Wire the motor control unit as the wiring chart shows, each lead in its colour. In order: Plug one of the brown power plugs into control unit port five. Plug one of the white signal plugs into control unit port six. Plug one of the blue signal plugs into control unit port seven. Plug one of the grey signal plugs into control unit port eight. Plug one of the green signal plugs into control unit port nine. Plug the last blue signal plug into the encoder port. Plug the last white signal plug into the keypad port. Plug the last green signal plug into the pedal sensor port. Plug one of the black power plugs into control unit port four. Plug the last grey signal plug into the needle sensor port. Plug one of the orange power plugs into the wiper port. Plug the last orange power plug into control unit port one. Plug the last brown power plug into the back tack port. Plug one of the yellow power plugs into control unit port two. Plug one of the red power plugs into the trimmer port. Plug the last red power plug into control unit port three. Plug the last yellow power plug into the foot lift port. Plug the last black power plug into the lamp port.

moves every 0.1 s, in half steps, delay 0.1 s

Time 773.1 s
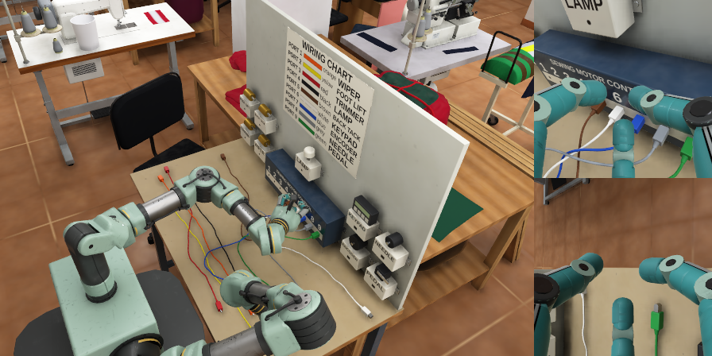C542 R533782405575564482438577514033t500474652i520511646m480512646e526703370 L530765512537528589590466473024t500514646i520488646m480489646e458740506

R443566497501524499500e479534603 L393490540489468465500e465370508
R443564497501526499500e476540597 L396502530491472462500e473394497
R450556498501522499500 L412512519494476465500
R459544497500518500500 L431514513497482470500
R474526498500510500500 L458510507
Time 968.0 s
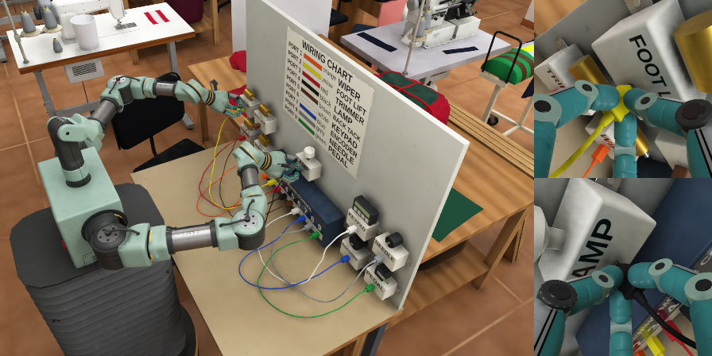C542 R533763551571559540449581471008t500491648i513506644m487505644e494737458 L478764646570558541550419530008t500509647i513496643m487495643e367732627

hold
hold
Rt500498499
hold
Rt500497498
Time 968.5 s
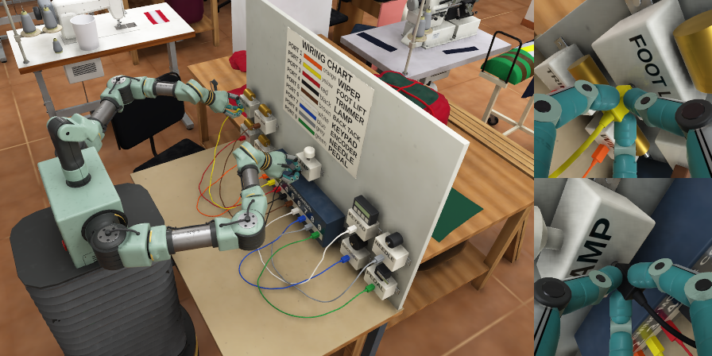C542 R533764551570559539448581471010t500488647i513504643m488504643e494737458 L478764646570558541550419530008t500509647i513496643m487495643e367732627

Rt500500499
Rt500502499i476495486m524495486
Rt500504500 L506498500501500501500
R503498500500500497500 L506496500500500503500
R506498503 L509496502
R512500505t500502500 L513498504
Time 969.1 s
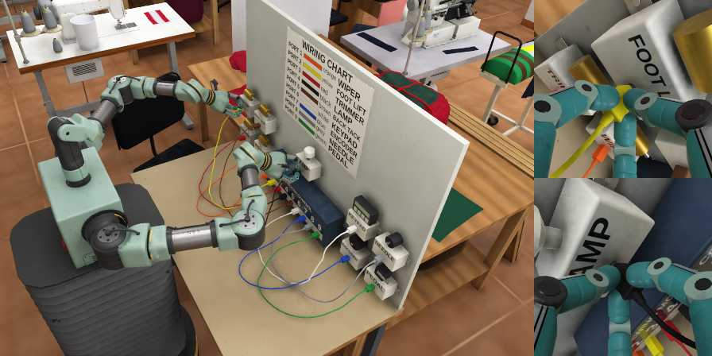C542 R533764551571559539449581471009t500489647i513504643m488504643e494737458 L478764646569559541551419529008t500509647i513495643m487495643e368732627

R514500505t500503500 L514500505
Rt500503500
Rt500504500
Ri476494486
Rt500503499
hold
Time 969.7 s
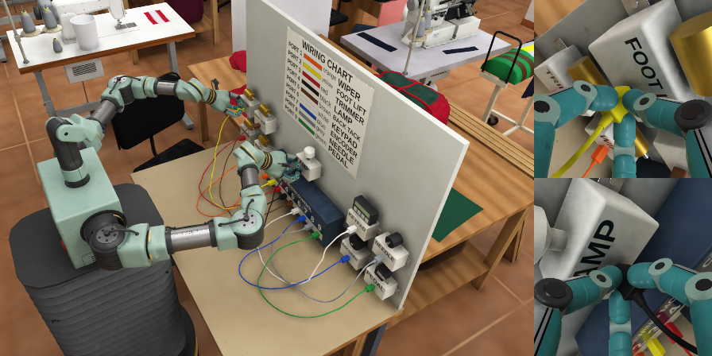C542 R533763551571558539449581471009t500491648i513505643m488505643e494737459 L479763647569559541551420530008t500508646i513495643m487494643e369732627

R511504502501500499500 L510500504
R513506501504500496500 L512502505
R514506499505500494500 L513502507501500499500
R518508501505502494500 L516502506
R521506503 L519502509
R524506506 L523504510501500499500
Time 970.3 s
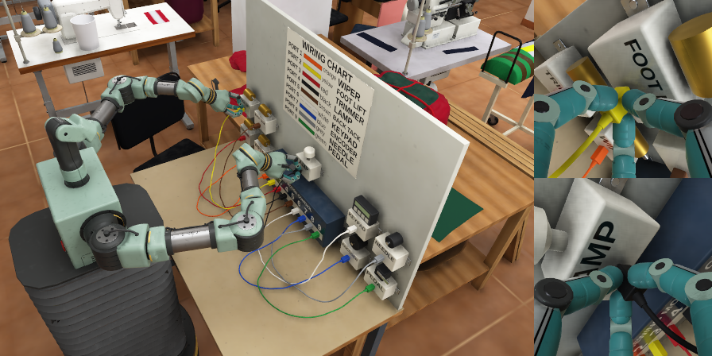C542 R534763551572556541451583473009t500491647i513505643m488505643e494739458 L479763647569559541551419530008t500508646i513494643m487493643e369732627

R526506507 L523504510
L519504509
L514502508
R513506501 L510502504
R507504498 L504502501
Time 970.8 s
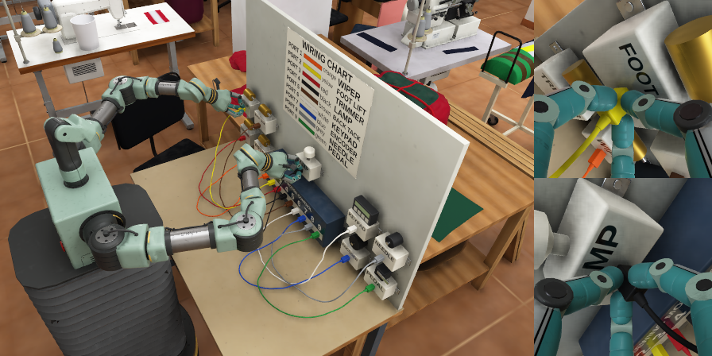C542 R535764552573555541452583473009t500491647i513506643m488506643e494739459 L481763648569559542551419529008t500507645i513494643m487492643e371732626

R504504498 L501502499
R500502497 L500500497
L500500497
hold
hold
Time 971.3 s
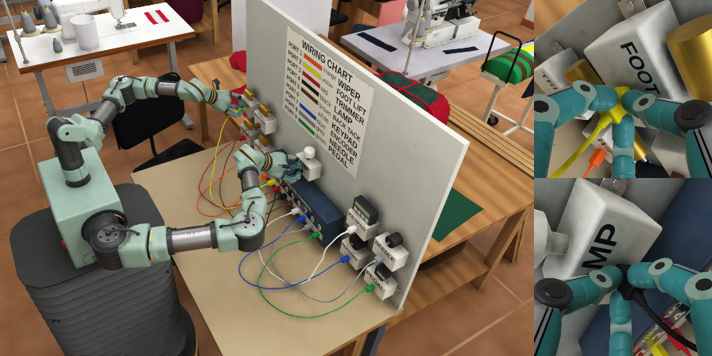C542 R534764552573555541452584473009t500491647i513505643m488505643e494739458 L480763647569559542551419529008t500508646i513494643m488493643e369732627

Lt500505500i493500495m507501495
Lt500508500i510494498m490494498
Lt500510500
Lt500505500i509494497m491494497
Lt500501501i508495500m492495500
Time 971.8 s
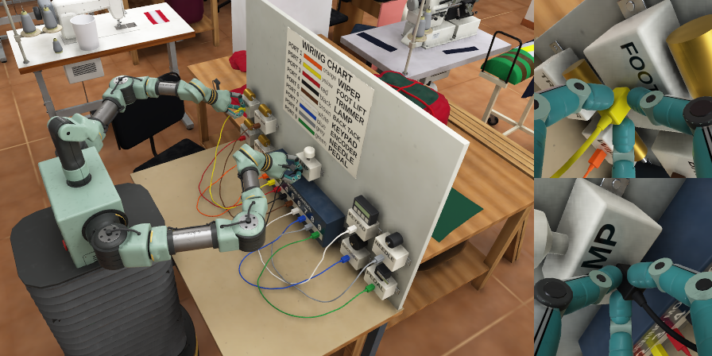C542 R534764552573555541452584474009t500490648i513505643m488505643e494739458 L481764647569559542551419529023t500514645i520490641m481489641e369732627

Lt500497501i503499501m497499501
Lt500493502i500500503m500500503
Lt500492501
Lt500498501i497501503m503501503
Lt500502499
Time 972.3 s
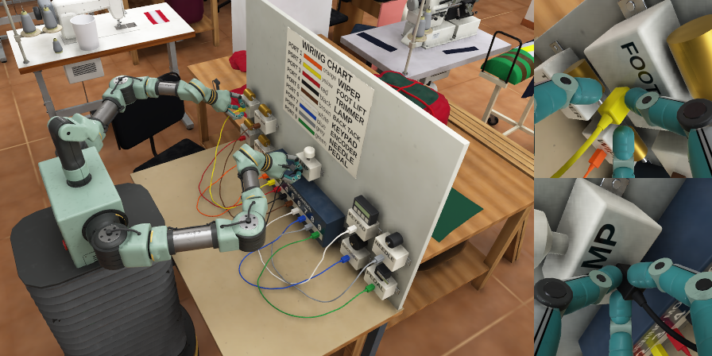C542 R534764552573555541452584474009t500490648i513505643m488505643e494739458 L480763647570558542551419529026t500509647i524488642m477487642e369732627

Lt500506498m502501501
Lt500508497
Lt500506498
Lt500502500i499500500
Rt500491500i509505498m490506499 Lt500498503
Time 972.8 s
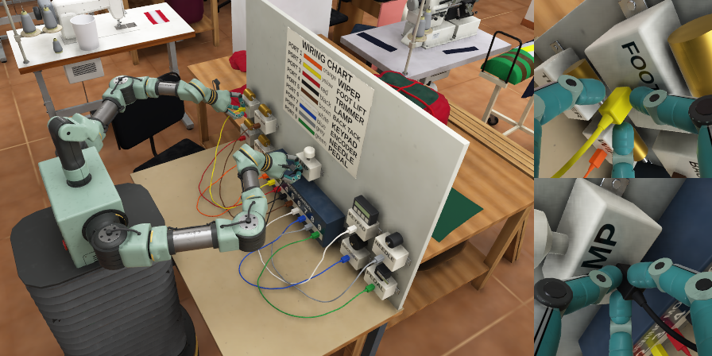C542 R534764552573555541452584474009t500490648i513505643m488505643e494739458 L480764647570559542551419529027t500516644i522489644m479488644e369732627

Rt500486499i510506498m490506498 Lt500494504
Rt500486498i510506498 Lt500490503
Rt500487500i512507499m489506499 Lt500493503
Rt500490503i504502501m496502501 Lt500497501
Rt500495506i500500502m500500502 Lt500502499
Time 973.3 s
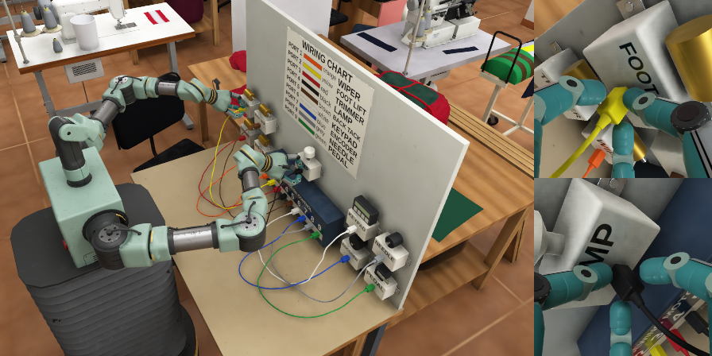C542 R534764552573555540452583473033t500481644i525512641m476511641e494739458 L480763647570558542550419529021t500508649i521489644m479488644e369732627

Ri497498502 Lt500511497
Lt500513498
Rm502499500 Lt500513497
Lt500510496
Rt500494502 Lt500505498
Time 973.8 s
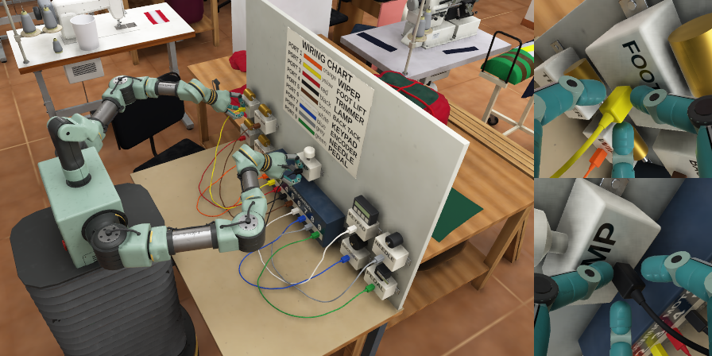C542 R534764551573555541452584474029t500483647i523511643m478511643e494739458 L480764647569559542551419529027t500516645i521489644m479488644e369732627

Lt500498502
L501496499t500497503
hold
R501498499 L497496497
R485488489 L485486489t500500501
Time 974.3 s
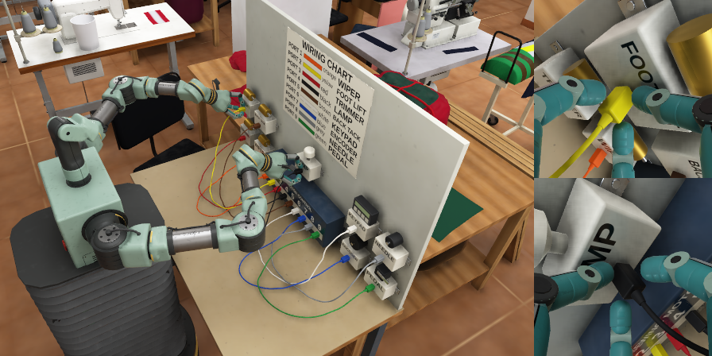C542 R534764551573555541452584474028t500483647i523510643m478510643e494739458 L480763647570558542551419529027t500516644i521489644m479488644e369732627

R469470480497500500500 L472472480
R465438470486498498500t500495502 L463446460506504503500i499500501m500500501
R469410466474498495500t500498501i499500501m501500501 L462426443512506505500i499500502m501501502
R492398468463496493500i498501502m501501502 L480416430520510511500
R513400474457496493500i498501503m501501503 L503420423527512514500e537438480
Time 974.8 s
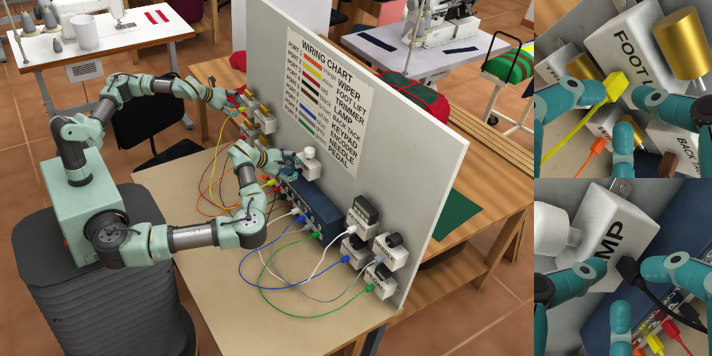C542 R530754547574557536454582466032t500477649i523510643m479510644e493728457 L475755641570558542553419525026t500516645i521489646m479488645e365727627

R530412473454496493500i498501502m501501502 L524432416532516519500m501500501
R534422469453496492500 L529444407533516520500
R532434451453496492500m501500501 L524456397533518520500
R524442435453496492500i499500501 L518464389533518517500
R521452416453496492500 L514470382533518517500
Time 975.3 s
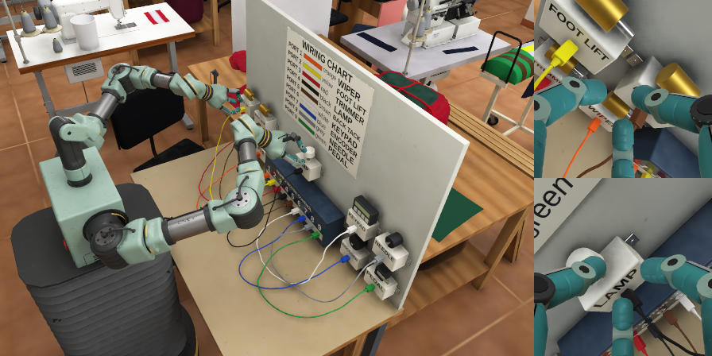C542 R535739542576562521459570442031t500476650i521512646m479512646e490716460 L479744626567557547563423503025t500516645i520489646m480488647e373716623

R517460402453496492500 L514474379533516517500
R517466393453496492500 L516478379532516519500
R520470390453496492500 L521478383532516519500
R519472395456496492500 L523480390530516517500
R517474404460496493500 L523482401529514516500
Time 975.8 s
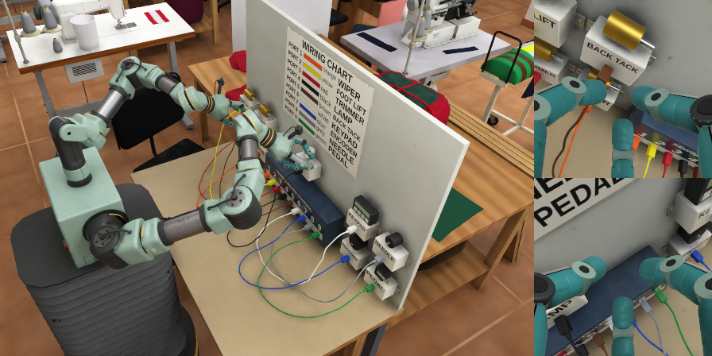C542 R539731522579561502465549420031t500476650i520512647m480512647e489709451 L482739601567554552571433477025t500516645i520489646m480488647e387705613

R512478422467498494500 L520484420523512513500
R509480440476500497500 L516486439517508511500
R503488465486500498500 L507492463510506507500
R499492483
hold
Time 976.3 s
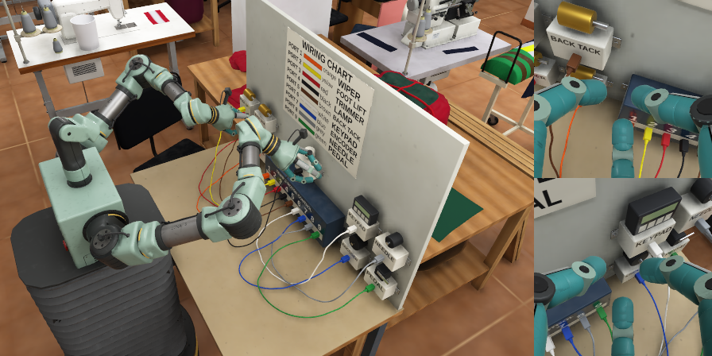C542 R543727505582557490468530410031t500476650i520512647m480512647e488707442 L487736585566551555575446461025t500516645i520489646m480488647e398697601

hold
hold
hold
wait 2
R494496503 L496496502
hold
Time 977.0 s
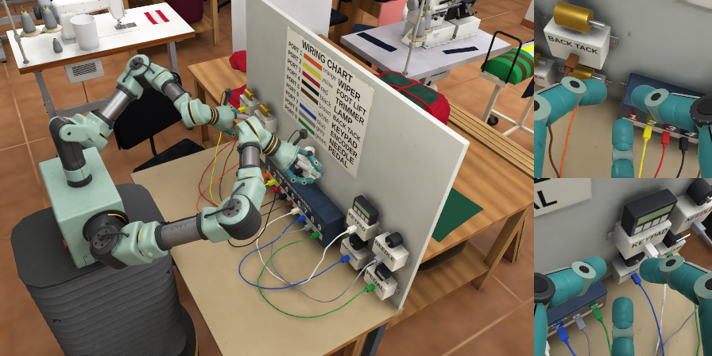C542 R543726505582557490468530410031t500476650i520512647m480512647e488707442 L487736585566551555574446461025t500516645i520489646m480488647e398697601

hold
hold
L497498500
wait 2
Lt500514501i505496500m494497500
Lt500521501i513492500m487493500
Lt500526501i519489500m482490500
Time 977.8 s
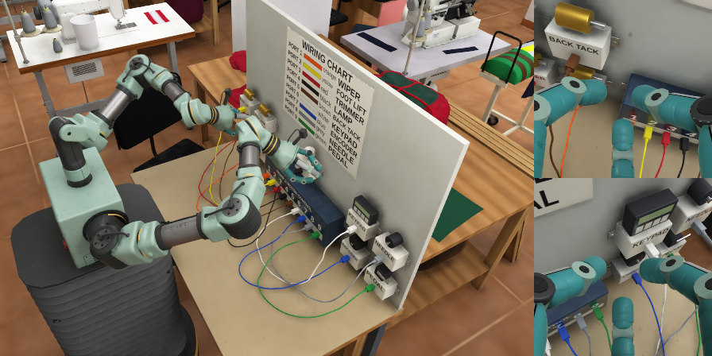C542 R543726505582557490468530410031t500476650i520512647m480512647e488707442 L487736585566551555574446461028t500518646i521488646m480488647e397697601

Lt500527500i522487500m479488500
Lt500524501i525486500m475485500
Lt500529500i525485500m476486500
Lt500529500i526485500m474485500
Lt500521500i519489500m480489499
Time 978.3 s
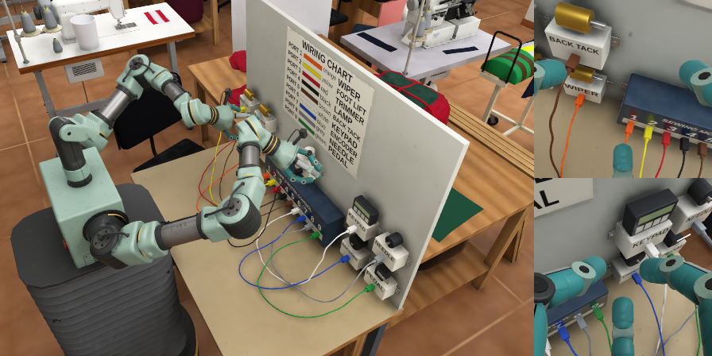C542 R543726505582557490468530410031t500476650i520512647m480512647e488707442 L487736585566551555574446461111t500564648i556468647m446469648e397697601

Lt500512499
Rt500498497i502501500m498501500 Lm495497499
Rt500491497i510505500m491506500 Lt500501500
Rt500482498i517510500m483510500 Lt500502500
Rt500476499i519511500m478513500 Lt500501500
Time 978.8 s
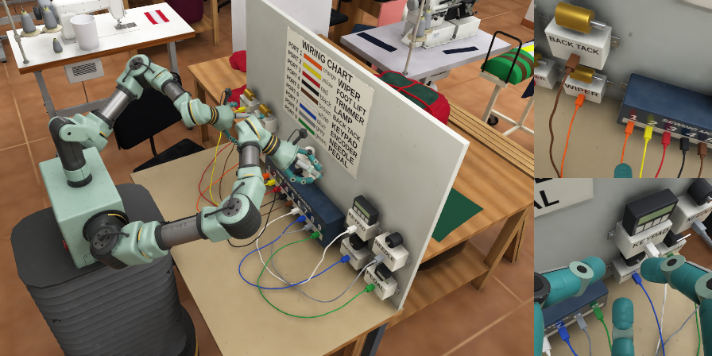C542 R543726505582557490468530410040t500472647i524514647m476514647e488707442 L487736585566551555574446461142t500581647i571459647m429459646e397697601

Rt500478501i523514500m477513500
Rt500473500i525515500m475514500
Rt500472499i527515499m475514499
Rt500472499i520511500m481511500
hold
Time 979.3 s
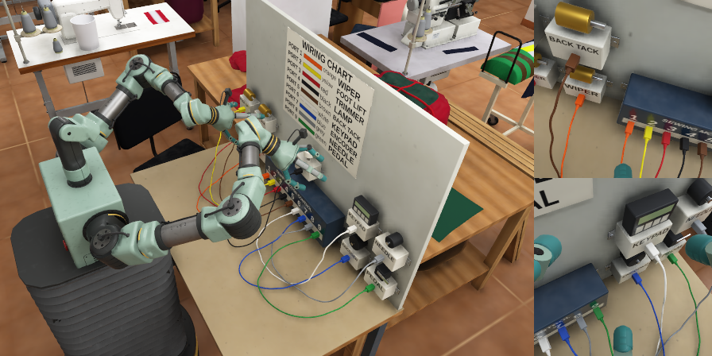C542 R543726505582557490468530410112t500436648i556532648m444532648e488707442 L487736585566551555574446461142t500582647i571459647m429459646e397697601

Ri508505499m492505499
Rm495503499
hold
hold
hold
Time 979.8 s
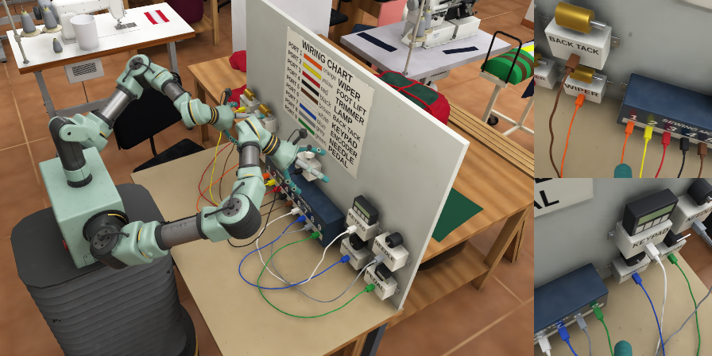C542 R543726505582557490468530410142t500418647i570541647m430541646e488707442 L487736585566551555574446461142t500582647i571459647m429459646e397697601

hold
hold
hold
hold
hold
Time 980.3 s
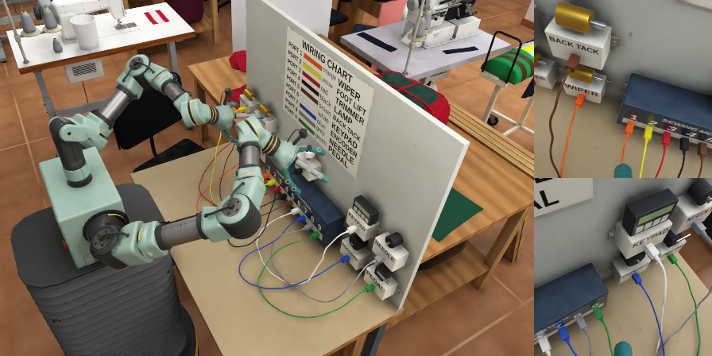C542 R543726505582557490468530410142t500418647i570541646m429541646e488707442 L487736585566551555574446461142t500582647i571459647m429459646e397697601

done
